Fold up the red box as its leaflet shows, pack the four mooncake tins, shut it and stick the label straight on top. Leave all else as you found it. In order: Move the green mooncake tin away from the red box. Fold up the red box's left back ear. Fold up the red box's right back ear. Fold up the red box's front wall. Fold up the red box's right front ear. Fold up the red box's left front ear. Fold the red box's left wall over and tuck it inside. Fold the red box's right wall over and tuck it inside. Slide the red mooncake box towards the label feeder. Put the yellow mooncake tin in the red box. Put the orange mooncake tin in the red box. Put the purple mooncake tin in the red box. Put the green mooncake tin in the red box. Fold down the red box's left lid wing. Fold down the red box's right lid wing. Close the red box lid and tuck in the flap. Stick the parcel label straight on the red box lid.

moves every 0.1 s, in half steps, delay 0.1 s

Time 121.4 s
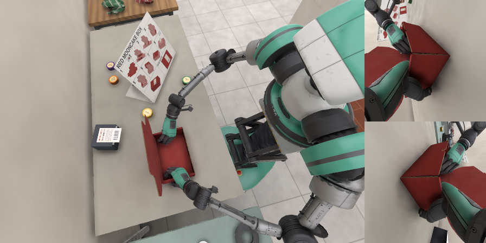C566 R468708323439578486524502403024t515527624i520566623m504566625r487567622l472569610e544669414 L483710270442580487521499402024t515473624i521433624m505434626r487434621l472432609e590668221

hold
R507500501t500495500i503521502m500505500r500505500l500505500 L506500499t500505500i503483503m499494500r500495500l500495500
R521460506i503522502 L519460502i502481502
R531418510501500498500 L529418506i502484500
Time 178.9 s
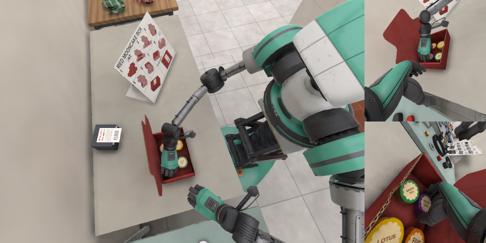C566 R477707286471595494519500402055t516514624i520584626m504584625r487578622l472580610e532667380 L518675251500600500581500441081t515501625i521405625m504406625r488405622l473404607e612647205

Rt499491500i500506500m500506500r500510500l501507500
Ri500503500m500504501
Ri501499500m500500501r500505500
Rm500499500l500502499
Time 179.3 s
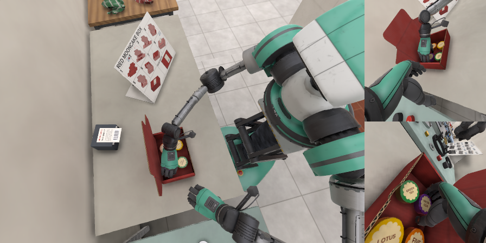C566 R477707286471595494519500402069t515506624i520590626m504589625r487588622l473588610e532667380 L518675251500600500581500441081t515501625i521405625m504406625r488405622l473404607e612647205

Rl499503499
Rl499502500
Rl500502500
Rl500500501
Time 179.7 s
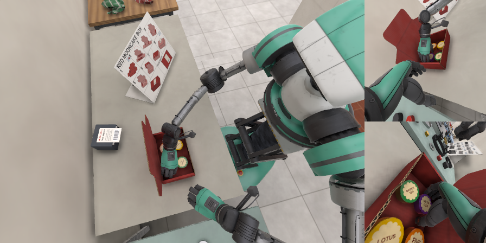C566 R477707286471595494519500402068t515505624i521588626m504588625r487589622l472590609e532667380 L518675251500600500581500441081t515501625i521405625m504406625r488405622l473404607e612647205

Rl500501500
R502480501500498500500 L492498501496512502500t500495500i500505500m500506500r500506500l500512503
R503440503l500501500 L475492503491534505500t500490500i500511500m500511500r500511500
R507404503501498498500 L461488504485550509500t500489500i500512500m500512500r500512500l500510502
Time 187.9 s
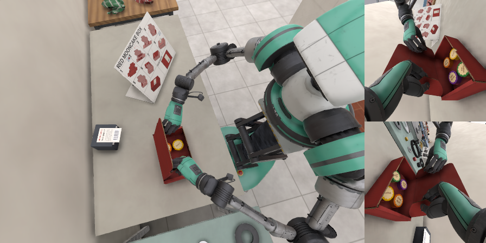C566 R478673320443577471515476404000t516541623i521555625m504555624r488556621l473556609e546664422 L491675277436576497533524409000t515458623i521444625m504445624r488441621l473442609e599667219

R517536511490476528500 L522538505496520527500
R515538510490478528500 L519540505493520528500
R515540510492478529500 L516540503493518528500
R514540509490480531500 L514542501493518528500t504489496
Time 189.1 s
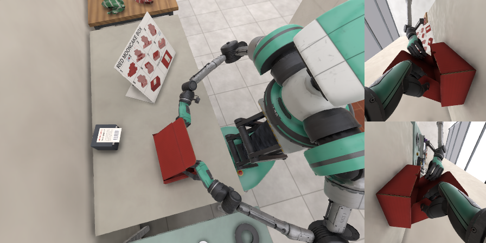C566 R484684323431547446550477416000t516542622i521556625m504555624r488554621l473555609e561669430 L498685278412546511501523403000t514459623i520443625m504445624r488441621l473442609e616668217

Ri500488495m500500501r500499500 Lt499500500i500500501l500501500
Lt500501500i500499500m500499500r500499500l500499500
Rt500508497i499489495m500498499 Lt500501500i500499500m500498500r500498500l500498500
Lt501502500i500498499m500497500r500497500l500496500
Lt501502500i500497500m500496500r500496500l500496500
R500504497 Lt501503500i500496500m500496500r500498500l499496500
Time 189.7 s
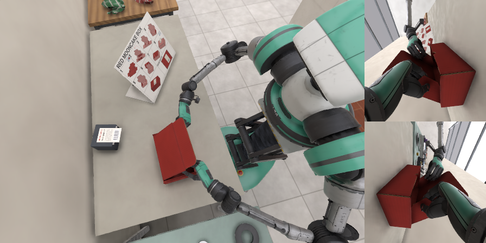C566 R484684323431547446550477416000t516542622i520556625m504554624r488554621l473555609e561669430 L498686279412547511500524403005t514462623i520441625m504443624r488439621l473439609e616668217

Lt500503500r500501500
Lr500501500
hold
L516494505t501505500i500497500m500497501r500497500l500496500
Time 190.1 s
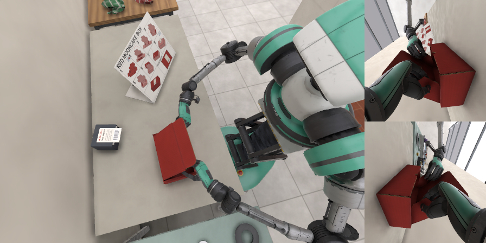C566 R484684323431547446550477416000t516542622i520556625m504554624r488553621l473555609e561669430 L498686279412547511500523403012t514466623i520438625m504439624r488438621l473436609e615668217

L545478514t501507501m500496501
Ri500488495m500499500r500499500 L564472498497502500500t501507501i501497500m500496501r500497500
L560478458t501504501
L542484429500500497500t501508500i501494500m500494500r500494501l500495500
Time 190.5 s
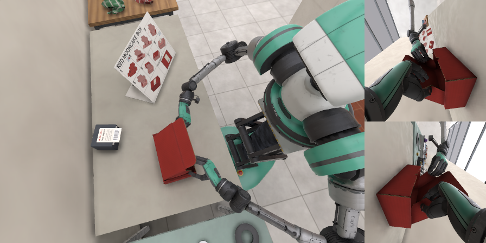C566 R484684323431547446550477416000t516542622i520556625m504555624r488553621l473555609e561669430 L507681279412547511500522403023t515473624i521435625m504436625r488435621l473432609e621663214

L526480423503496493500t500510500i500489500m500488500r500489501l500489500
L514470442505492484500t499513500i500485500m500484500r500487501l500487500e520436472
L502464466509490474500t499515500i500483500m500482500r500486500l500483500e489412460
L494458485511486468500t500517500i500482500m500482500r500484500l500486499e469402459
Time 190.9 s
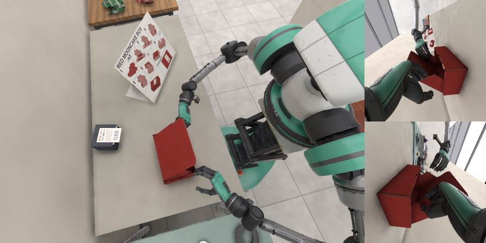C566 R484684323431547446550477416000t516542622i520555625m504554625r488553621l473555609e561669429 L512676266416554510505525403048t515485624i521422625m504422625r488423622l473420609e630652209

L491456492511486468500t500513500i500486500m500487500r500484499l500490498
R500504500 L492454494511484468500l500494498
L491456492511484465500t500503500
L491456492512484463500l499495498
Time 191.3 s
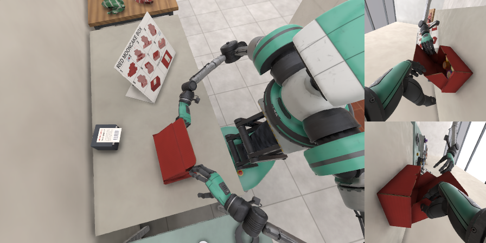C566 R484684323431547446550477416000t516542622i520555625m504555625r488553621l473555609e561669430 L511668264430571506521528406079t515500624i521406625m504406625r488406621l473408608e624637203

L489458494512484466500
L488460498512484466500
L486464501512484466500
L481466510514484467500
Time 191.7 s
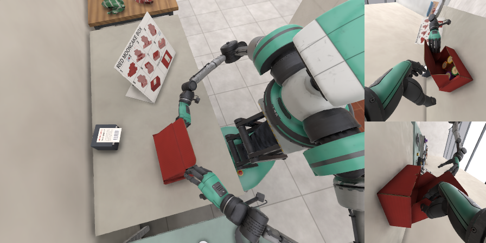C566 R484684323431547446550477416000t516542622i520555625m504555625r488553621l473555609e561669430 L510660263449586505538528412080t515501624i521406625m504406625r488405621l473406607e617639203

Rt499508497m500500499 L474468520514480473500
L465470536516476480500
L453476555520472485500
L446484567520470488500
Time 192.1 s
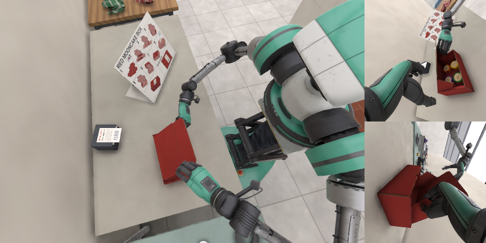C566 R484684323431548446550477416000t516542622i520555625m504555624r488553621l473555609e561669430 L504654268464593507555528422080t515501624i521406625m504406625r488405621l473406607e603645206

L442488574522468489500
L442490574520468491500
L444492575520468491500
Rt500508497m500500501l499499500 L452496575519468492500
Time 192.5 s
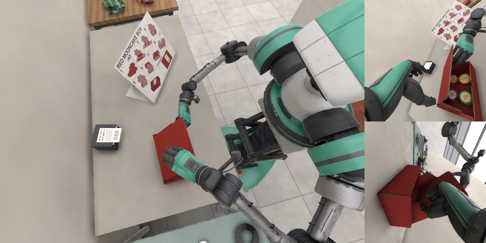C566 R484684323431548446550477416000t516542622i520555625m504555624r488553621l473555609e561669430 L493651283469594513573532440080t515501624i521406625m504406625r488405621l473406607e586651214

L469504576515468497500
Rm500498499 L488514575510470500500
L503522575505472504500
Rt500504499i500494498m500499500 L509520559503478505500
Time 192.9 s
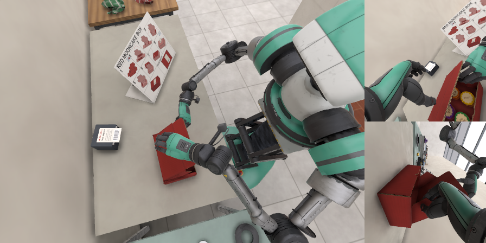C566 R484684323431548446550477416000t516542622i520555625m504555624r488553621l472554610e561669430 L487652298468594515585535460080t515501624i521406625m504406625r488405621l473406607e574654223

Rt500501500i500501500m500501501 L506512531
Rt500499500m500502501r500501500l500501500
Rt500498500i500502500m500503500r500502500l500502500
Rt500498500i500502500m500503500r500503500l500503500
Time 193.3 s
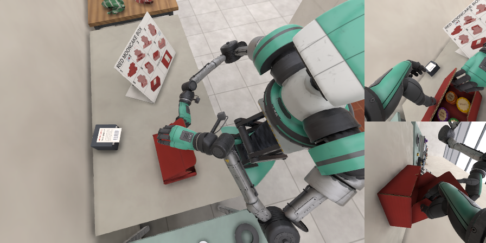C566 R484684323431548446550477416001t516540623i520557625m504556625r488554621l472555610e561669430 L488653304465593513587537467080t515500624i521406625m504406625r488405621l473406607e571658228

Rt500497500i500503500m500503500r500504500l500504500
Rt500497500i500503500m500503500l500504500
Rt500497500r500502500
Rr500501500l500501500
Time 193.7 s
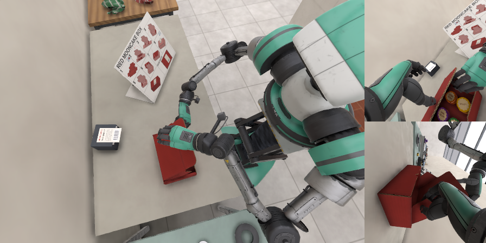C566 R484684323431548446550477416009t515537623i520560625m504560625r488558621l472559610e561669430 L488653304465593513587537467079t515500624i521406625m504406625r488405621l473406607e571658228

Lt501501500
hold
hold
R529486508t500495500i500503500m500504500r500507500l500507500 Lt501502500
R555470521497500500500t500493501i501504500m500505500
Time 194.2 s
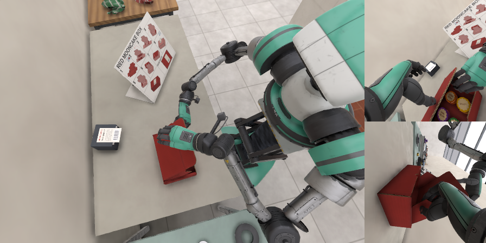C566 R484684323431548446550477416011t516535623i520561625m504560625r488558621l472560610e561669430 L488653304465593513587537467079t515500625i521406625m504406625r488405621l473406607e571658228

R548468549t500492501r500506500l500507500
R518480574t500493501i501504500m500503500r500504500l500505500
R486486581503502497500t500490500i500508500m500508500r500508500l500508500
R472488570506504492500t500488500i500513500m500513500r500512500l500513500e504456529 L502506501500498500500t500504499i500498500m500497500r500497500l500496498
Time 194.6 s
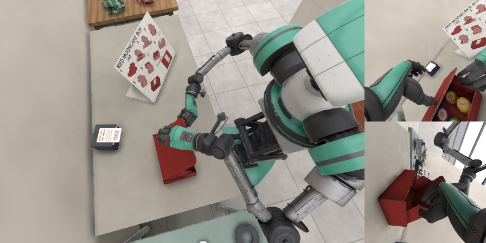C566 R492679332431547445550477417024t515526624i521565625m504565625r488566621l472568610e568663439 L488653304465593513587537467079t515500625i521406625m504406625r488405621l473406607e571658228

R463486542514508486500i500512500m500512500r500512500l500512500e470444524 L513522503502492504500t500505499
R463484517520510478500 L527540504502486510500t500506499i500497500m500497500l499496498
R462480500524512473500 L536552506503482513500t500507499i500497500m500497500r500497500l499495498
R460478496524514473500 L536552506503480513500i500498500r500498500
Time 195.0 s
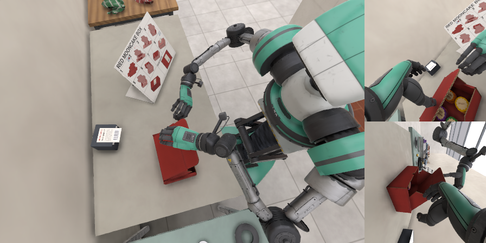C566 R486676342434558452544479413049t515515624i521578625m504579625r488578621l472582610e565654443 L491657304462592512587540472085t515503624i521403625m504403625r488403621l473405607e574661228

R459480493524514473500 L532554505503478513500t501508499i500497500m500496500r500496500l499494497
R459482490524514473500 L527558504503476513500t501506499i500498500m500498500r500498500l500497499
R462482487524514473500 L523560503501476514500t502508498i500496500m500495500r500495500l500496498
R463486483524512473500t500498500i500503500m500503500r500503500l500502500 L520560504501476514500t502505498m500497500r500497500e536536519
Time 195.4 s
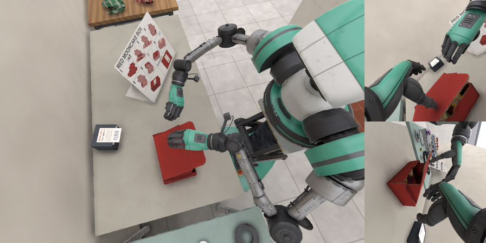C566 R478672341443576470533488406050t515514624i521579625m504579625r488579621l472582610e552651437 L497666305452587508586549485095t514510624i521399625m504400625r488399621l472401605e582669229

R460490470519510474500t500492500i500508500m500508500r500509500l500508499 L519560502500476516500t502506497i500496499m500495500r500495500l499496498
R454494455510504475500t500487500i500513500m500513500r500514500l501509499 L516556503500478516500
R455506432500498474500t500485500i500515500m500515500r500514500l501510497 L512540502500486510500t502504498
R457514411492494475500i500510500r500510500l500507498 Lt503500500
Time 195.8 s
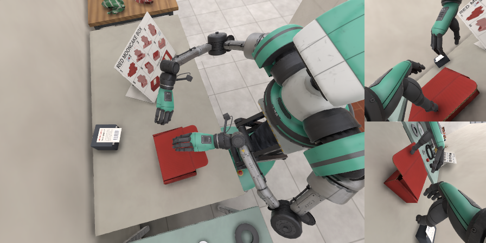C566 R470670336456589484525495403064t515507624i521587625m504587625r488588622l472589609e538652423 L500677305442582500582558500096t515515621i521395624m504395625r487394621l472396602e590677234

R458524399488492477500m500505500l499506498 Lt501498501
R460526398486492479500 Lt501496502
R461526399485492480500 Lt500495502
R461528402485492480500 Lt501495501
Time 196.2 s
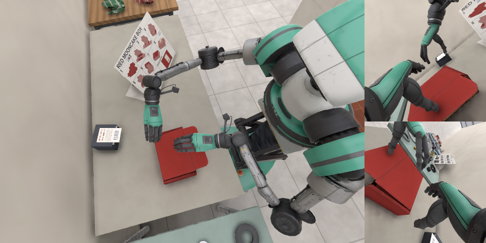C566 R462674317474593476528484405085t515497624i521597625m504597625r488597622l472597606e527654402 L501679305441581499581559502096t517514622i521394624m504394625r487393621l472396602e591678234

R467540414488494483500 Lt503496501
R477556430490496487500 Lt503498500
R492570460494498492500
R500576484
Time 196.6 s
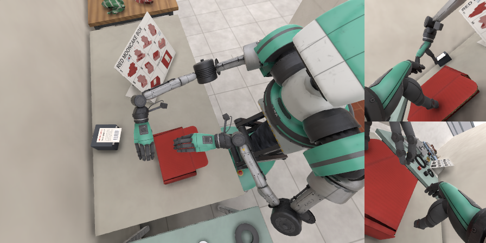C566 R456681299487594468530473409085t515497624i521597625m504597625r488598622l472597606e522650379 L501679305441581499581559502096t519509623i521394624m504394625r487393621l472396602e591678234

R504576501
R506570502
R504546501 Lt499500500
R502520501 Lt498500500
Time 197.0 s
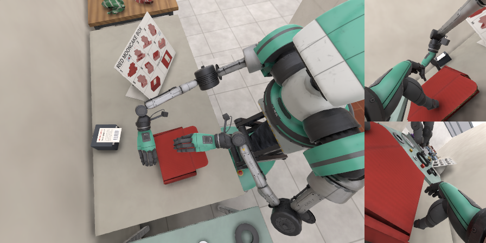C566 R456696297489594466530471409085t515497624i521597625m504597625r488598622l472597606e524653374 L501679305441581499581559502096t520508623i521394624m504394625r487393621l472396602e591678234

hold
hold
R500502500 Lt498500500
hold
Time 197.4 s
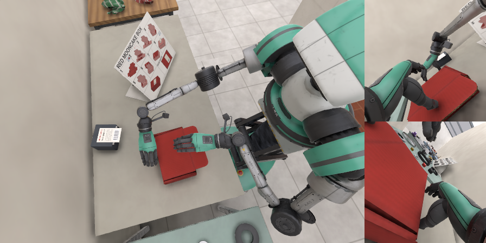C566 R456698297488593466530471409085t515497624i521597625m504597625r488598622l472597606e524654374 L501679305441581499581559502096t518508623i521394624m504394625r487393621l472396602e591678234

hold
hold
hold
Lt499500500
hold
Lt498500500
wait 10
R508502499 L504526498500488500500
R516502500500498500500 L508550496500478503500
R514504501 L510564498499478504500
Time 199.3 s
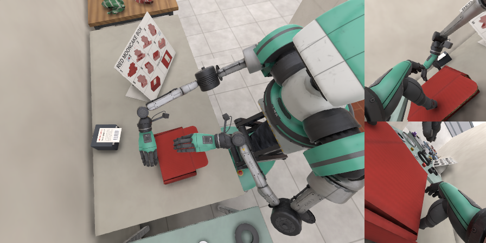C566 R457698297488593466530471409085t515497624i521597625m504597625r488598622l472597606e524655374 L501680305441581497581559504096t516507623i521394624m504394625r487393621l472396602e591679235

L506562499499488504500e516514513
L507562501t501504499e513508503
L507562501498498499500e514506499
L500556500t502504499
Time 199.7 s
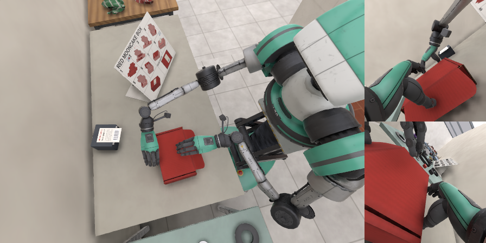C566 R459698297489593466530471409085t515497624i520597625m504597625r488598622l472597606e525656376 L503691305440579491579561512095t514504623i521394624m504394625r487393621l472396602e594682239

L491550498500500500500
L491538498
L491524495t502501500
L476512491500500500500t503501500
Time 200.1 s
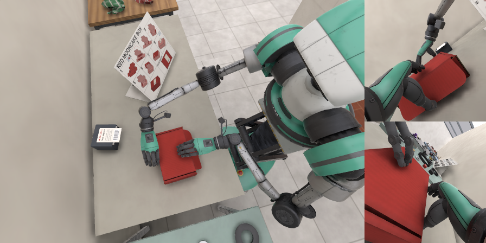C566 R459698297489593466530471409085t515497624i521597625m504597625r488598622l472597606e525656376 L503698305441580491579560512096t514507622i521394624m504394625r487393621l472396602e596683239

L462500487500500497500
Rt500500501 L459482487
L468464489500500500500t502497501m501500500
R504502498500500500500i502500501 L479448494e474488497
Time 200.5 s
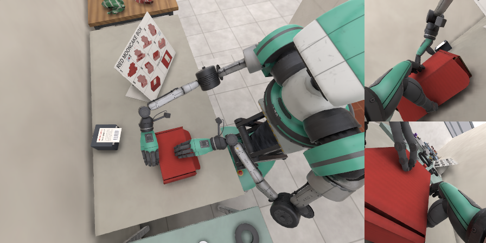C566 R458698297489594466530471409085t514496624i520596625m504597625r488598622l472597606e525656376 L499697304444583492582556512096t517513621i521394624m504394625r487393621l472396602e593683240

Rt502501501 L488442496t499494501e474488497
Rt503502500 L491444498e477488500
Rt502504501i501498500m500499500 L488448496t498495501e477490502
Rt501510501i501495500m500497500 L477464494m499500500e477490502
